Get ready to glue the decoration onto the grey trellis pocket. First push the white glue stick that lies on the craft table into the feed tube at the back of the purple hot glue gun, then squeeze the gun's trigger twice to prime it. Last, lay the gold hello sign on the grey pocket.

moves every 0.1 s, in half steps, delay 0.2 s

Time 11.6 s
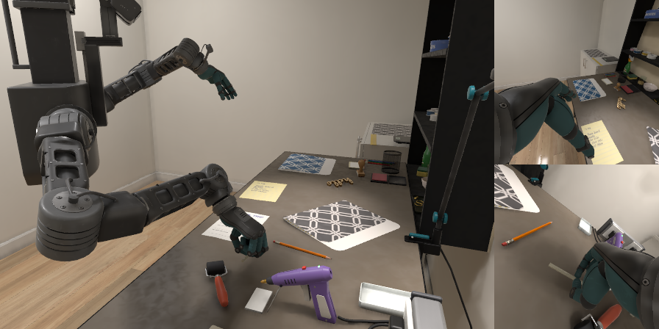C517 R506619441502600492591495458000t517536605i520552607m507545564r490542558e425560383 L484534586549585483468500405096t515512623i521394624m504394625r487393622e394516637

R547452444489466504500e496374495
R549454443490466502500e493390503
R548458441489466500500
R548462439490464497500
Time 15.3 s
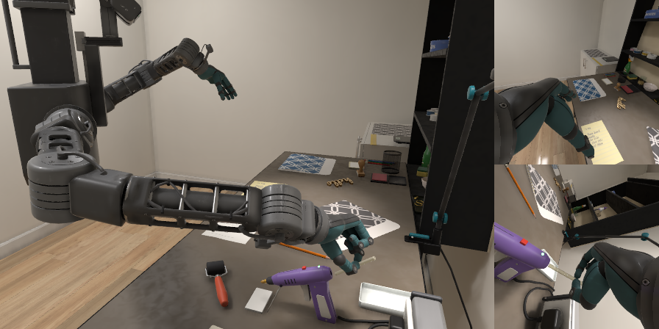C517 R556594391562577483552477582000t518535606i520551607m507545564r490542558e427550382 L484534586549585483468500405096t515512623i521394624m504394625r487393622e394516637

R493498498
R493496498
R493496498
R495496498
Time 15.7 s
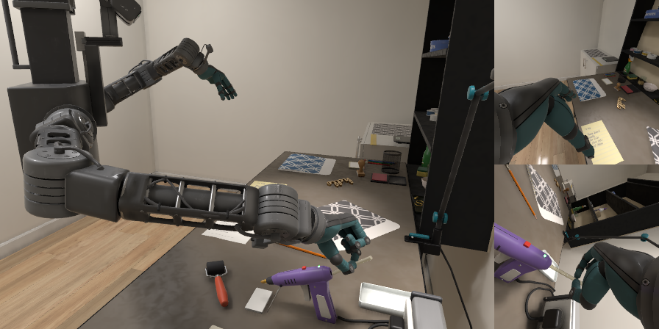C517 R554593391562577483552477582000t518535606i520551607m507545564r490542558e426547381 L484534586549585483468500405096t515512623i521394624m504394625r487393622e394516637

R495496498501500502500
R500500500500496506500
R503504503500492511500
R506508504502490516500
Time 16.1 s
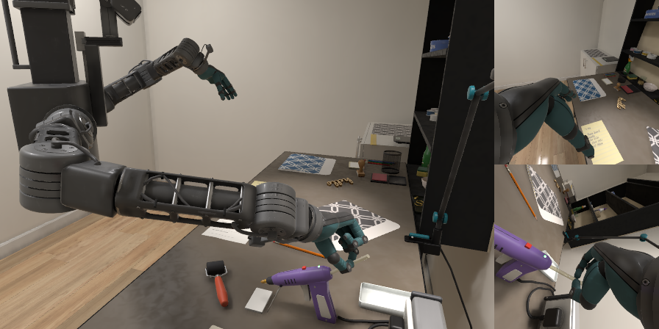C517 R553593391560579484551479583000t518534607i520551607m507545564r490542558e426547381 L484534586549585483468500405096t515512623i521394624m504394625r487393622e394516636

R508510503501488521500
R510512505502486523500t500504498i500497498
R511512507503484525500
R510514509503484525500
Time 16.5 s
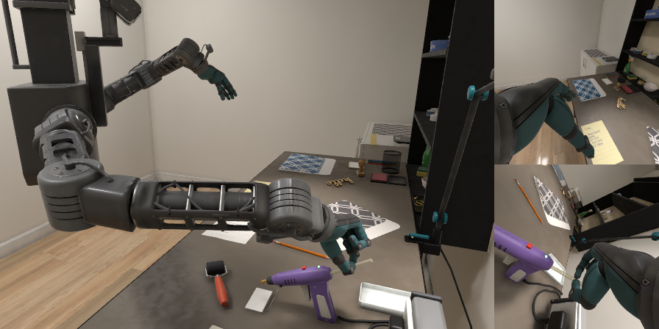C517 R554595392550586490546483587000t518534607i520551607m507545564r490542558e434557387 L484534586549585483468500405096t515512623i521394624m504394625r487393622e394516636

R508514510502484523500
R503508507499488515500
R501504504499494509500
R500504500500498504500
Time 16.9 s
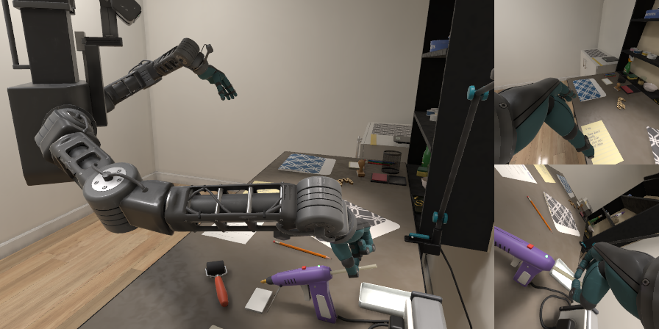C517 R556598394538593496538488592000t518534607i520551607m507545564r490542558e446561397 L484534586549585483468500405096t515512623i521394624m504394625r487393622e394516636

R501502502
hold
hold
hold
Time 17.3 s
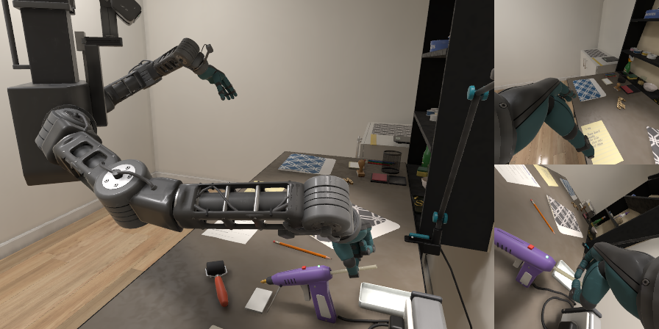C517 R556598395536593496538489592000t518534607i520551607m507545564r490542558e448560398 L484534586549585483468500405096t515512623i521394624m504394625r487393622e394516636

hold
R498502501501500502500
R497504503501498504500
R498504505500498504500
R498504505500498504500
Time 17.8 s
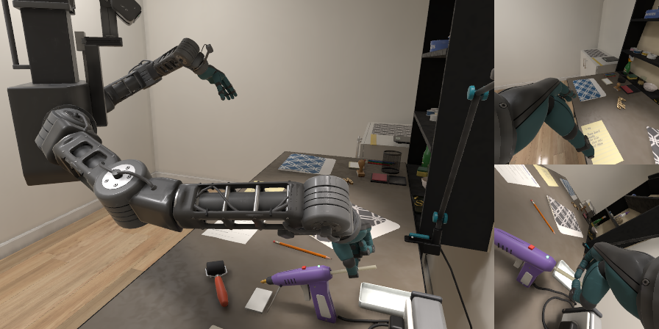C517 R555599395535594497537489592000t518534607i520551607m507545564r490542558e448560399 L484534586549585483468500405096t515512623i521394624m504394625r487393622e394516636

R494506507501498504500
R489508506501498504500
R487508505
R487506505
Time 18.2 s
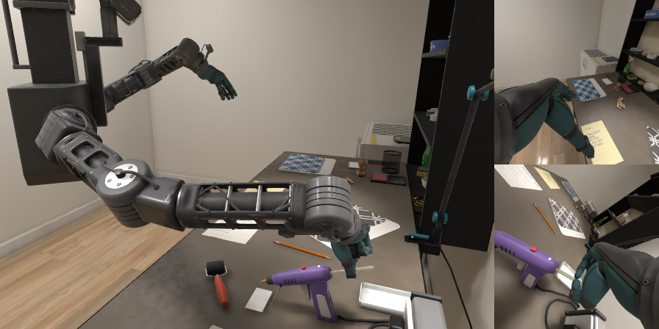C517 R554600396532595498536490593000t518534607i520551607m507545564r490542558e448560399 L484534586549585483468500405096t515512623i521394624m504394625r487393622e394516637

R489506504
R491504504
hold
R498500501
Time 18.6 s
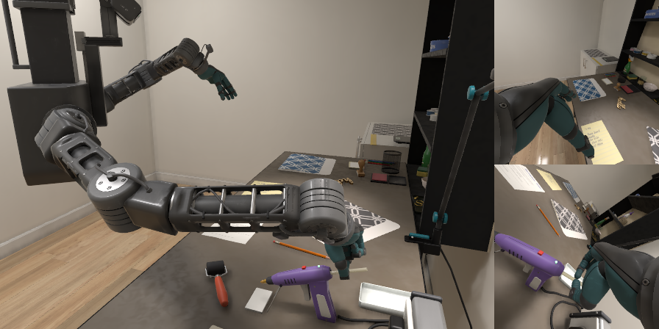C517 R551601397532595498536490593000t518534607i520551607m507545564r490542558e445561396 L484534586549585483468500405096t515512623i521394624m504394625r487393622e394516636

hold
hold
hold
Rt501504499i500499501
Rt501497507i497510511m500500502
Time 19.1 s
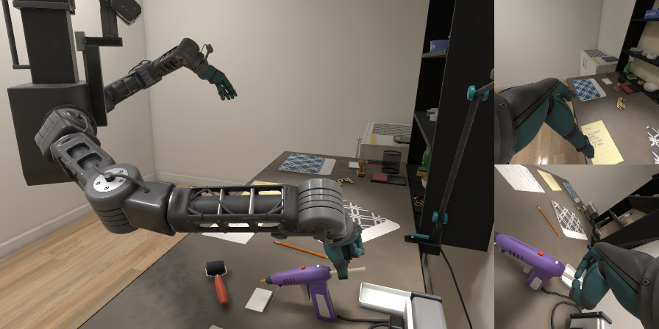C517 R551601397532595498536490593000t518534607i520551607m507545564r490542558e445561396 L484534586549585483468500405096t515512623i521394624m504394625r487393622e394516637

Rt499480517i495531519m500499505r500499502
Rt498460517i496547515m500500506r500499505
Rt499460509i498541504m500500506r500499506
Rt499473500i501523497m500500506r500499506
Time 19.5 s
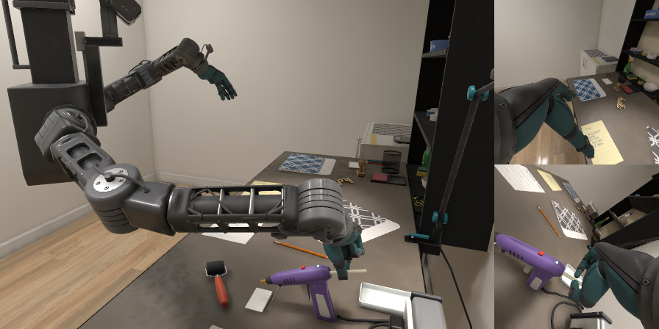C517 R551601397532595498536490593019t518524620i515572624m507544567r490542559e445561396 L484534586549585483468500405096t515512623i521394624m504394625r487393622e394516637

Rt498488497i501508497r500499504
hold
hold
hold
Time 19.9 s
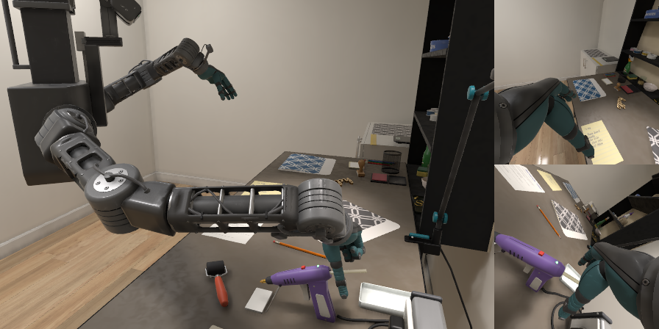C517 R551601397532595498536490593068t516489623i515601625m507544574r490540566e445561396 L484534586549585483468500405096t515512623i521394624m504394625r487393622e394516636

hold
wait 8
R491474499t500511502i500493500
R482450498503502501500i500490500
R479456491512508504500
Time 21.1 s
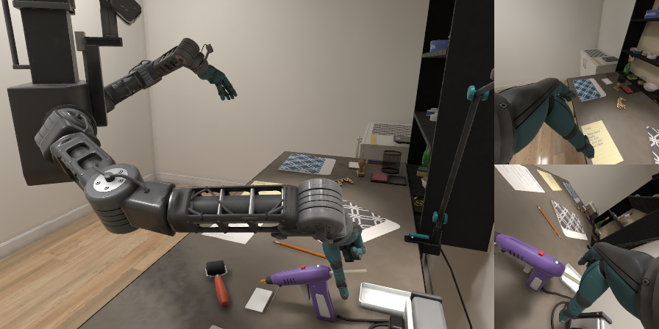C517 R551599397532595498536490593067t515490623i515600625m507544574r490540566e444561395 L484534586549585483468500405096t515512623i521394624m504394625r487393622e394516636

R482480487524514506500t500505500
R484498485531516508500t500504500
R485504484533516509500t500504500
R489508483534516511500t500503500i500495500m500500499r500500499
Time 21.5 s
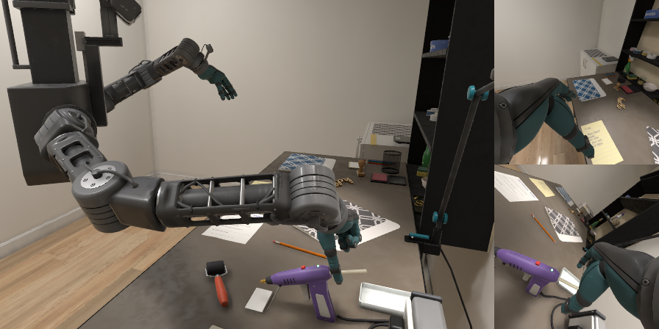C517 R547593395528595509544478587052t515500625i515591625m507544574r490540566e440559391 L484534586549585483468500405096t515512623i521394624m504394625r487393622e394516637

R490508485534514511500i499500500m499500500r500500501
R488508485534514511500r500500501
R488508485534514511500i500502500
R487508483532514511500
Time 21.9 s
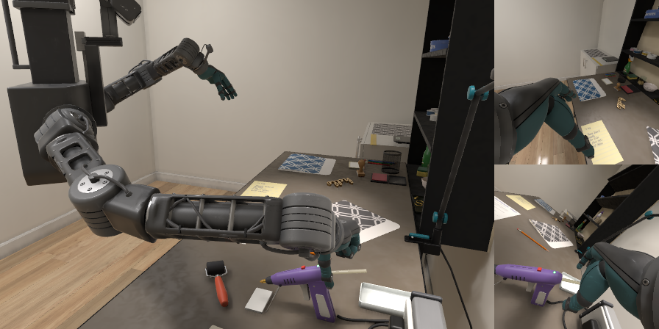C517 R544594393524593527554464576048t515503625i515589625m506544574r490540566e440561392 L484534586549585483468500405096t515512623i521394624m504394625r487393622e394516637

R488508485532514511500r500500499
R488510485532516511500
R487510483533516513500
R487510482531516514500
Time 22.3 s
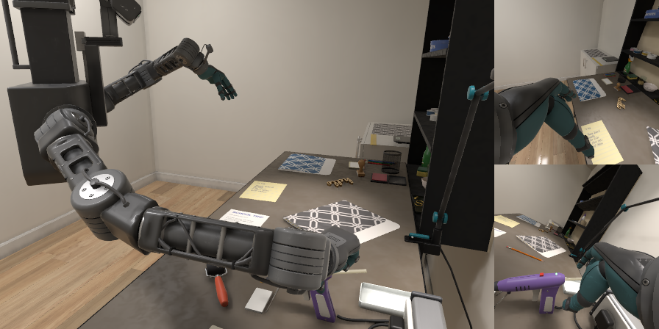C517 R542596391521586547565452559049t515503624i515590625m506544574r490540566e440564392 L484534586549585483468500405096t515512623i521394624m504394625r487393622e394516637

R487510483531516514500
R485510484530516517500
R485512484528518517500
R486514486526520518500
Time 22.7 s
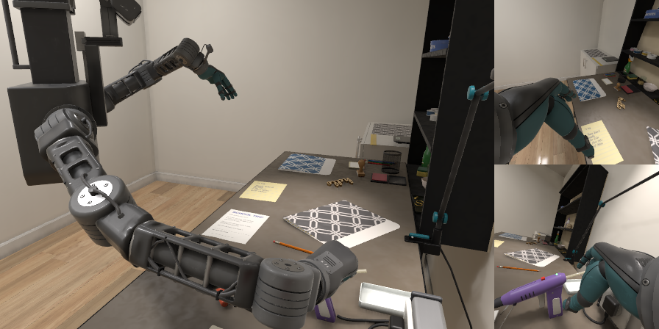C517 R539597388519575563576448539049t515503624i515590625m506544574r490540566e438567392 L484534586549585483468500405096t515512623i521394624m504394625r487393622e394516637

R486516490522522519500
R486518497520522520500e445514474
R488520502519524521500e444518476
R490524508516526520500e440518478
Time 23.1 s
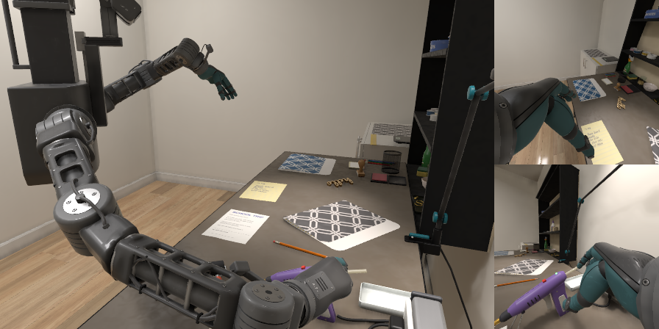C517 R536600386520565573587454517049t515503624i515590625m506544574r490540566e429570387 L484534586549585483468500405096t515512623i521394624m504394625r487393622e394516637

R492526512514528520500e439516480
R490528512513530518500e438518483
R490526512513530518500e441524490
R489526511515530516500e447526495
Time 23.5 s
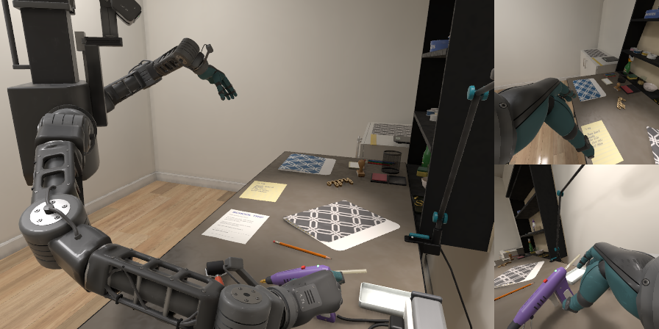C517 R534605388525559577594466495049t515503624i515590625m506544574r490540566e416573383 L484534586549585483468500405096t515512623i521394624m504394625r487393622e394516637

R491524510518530514500e454520496
R493522509517524511500
R494516507514516508500
R497510503510510505500
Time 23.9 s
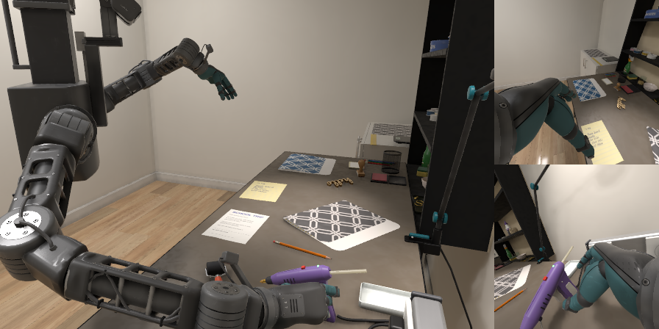C517 R532610390536553577593480471049t515503624i515590625m506544574r490540566e406577382 L484534586549585483468500405096t515512623i521394624m504394625r487393622e394516636

R497506503508506503500
R499504503
hold
R500500500500500500500
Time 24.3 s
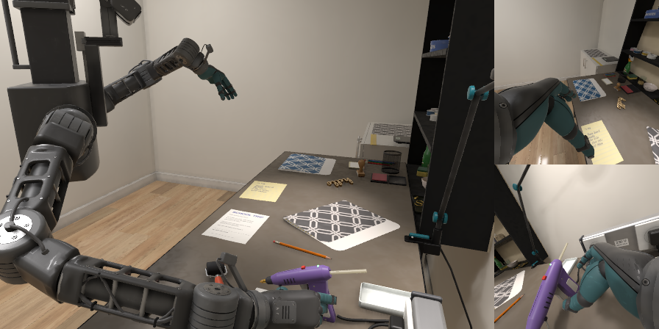C517 R532611391539549578592485463049t515503624i515590625m506544574r490540566e404578382 L484534586549585483468500405096t515512623i521394624m504394625r487393622e394516636

hold
hold
hold
R509508514t500503500i500497500
R519518527t500504500i500495500m501500499e513520512
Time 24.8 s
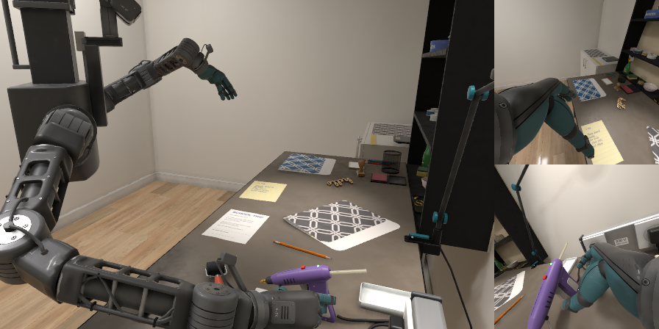C517 R532612391539549578592485463049t515503624i515590625m506544574r490540566e404578382 L484534586549585483468500405096t515512623i521394624m504394625r487393622e394516636

R522520535t500502500i500498500m501500500e516524515
R517520534t500504500i500495500
R513518529t500499500i500501500
R511514524t500499500
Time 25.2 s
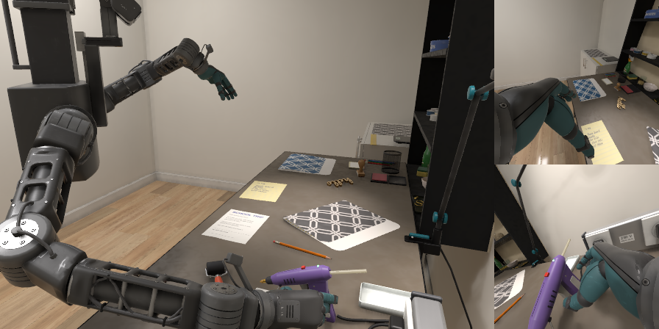C517 R535615396539549578592485463044t515506624i515587625m507544574r490540566e407582384 L484534586549585483468500405096t515512623i521394624m504394625r487393622e394516636

R508508514
hold
hold
hold
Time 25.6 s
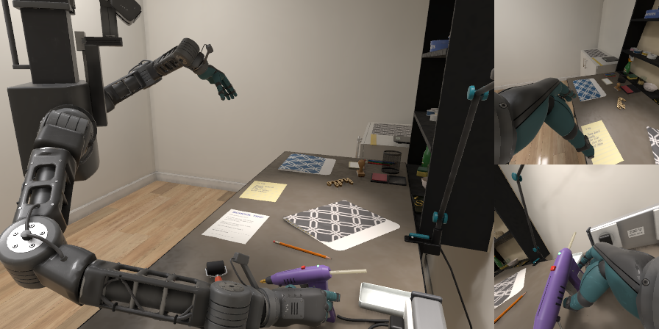C517 R537617401539549578592485463045t515506625i515587625m507544574r490540566e409583385 L484534586549585483468500405096t515512623i521394624m504394625r487393622e394516636

hold
R499500498t500505500i500494500
Rt500511500i500488500
R499500498t500511500i500488500
Rt500510500i500501500
